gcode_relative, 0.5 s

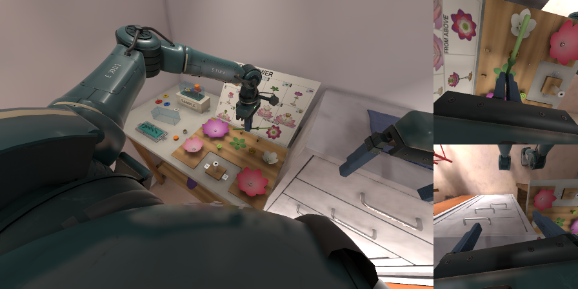R 356 -138 302, 0 0 -100, -20 98 0, 110. L 540 181 125, 5 -14 -99, -100 1 -5, 5. Base. Head 34 49. Camera 94 43 534, 55 36 -76, 55 -83 0

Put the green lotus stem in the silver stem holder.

T2 G91 G1 X-58.0 Y12.9 Z25.1 A-20.4 B1.7 C-2.2 S0.1
